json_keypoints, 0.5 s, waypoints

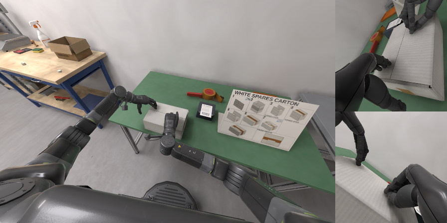R 490 69 124, 67 1 -74, 74 1 67, 0, tips 13 46 122, 22 49 125, 3 50 126, -13 49 122, -28 90 109. L 547 226 113, 9 -17 -98, -43 88 -19, 95, tips 16 7 124, 21 -103 125, 4 -104 125, -12 -103 122, -28 -101 104. Base. Head 9 49. Camera 69 14 686, 64 10 -76, 16 -99 0
{"right": {"points": [409.6, 67.5, 212.5, 482.8, 69.0, 117.0, 497.6, 69.3, 130.4], "thumb": [13.0, 46.1, 122.1], "index": [22.0, 49.4, 125.3], "middle": [3.4, 50.3, 125.6], "ring": [-12.7, 48.7, 122.4], "little": [-28.0, 90.5, 108.8]}, "left": {"points": [536.6, 246.5, 231.0, 522.6, 277.2, 102.2, 571.9, 175.6, 124.0], "thumb": [15.6, 6.5, 124.0], "index": [20.7, -102.7, 125.0], "middle": [4.5, -104.2, 125.2], "ring": [-12.4, -103.3, 122.0], "little": [-27.7, -101.4, 103.8]}, "base": [0.0, 0.0, 0.000], "head": [0.158, 0.857]}

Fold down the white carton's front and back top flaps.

{"right": {"points": [410.7, -3.9, 319.2, 445.2, -4.4, 196.1, 514.4, 15.4, 247.0], "thumb": [14.9, 5.0, 124.3], "index": [21.3, 88.4, 125.7], "middle": [4.0, 88.2, 125.4], "ring": [-12.9, 86.6, 121.9], "little": [-27.6, 90.6, 108.9]}, "left": {"points": [507.9, 280.6, 352.7, 494.5, 301.0, 225.1, 554.5, 224.1, 245.3], "thumb": [15.4, 0.8, 124.1], "index": [20.6, -95.0, 125.7], "middle": [4.0, -94.5, 125.2], "ring": [-12.5, -95.3, 121.9], "little": [-27.8, -96.0, 106.4]}}
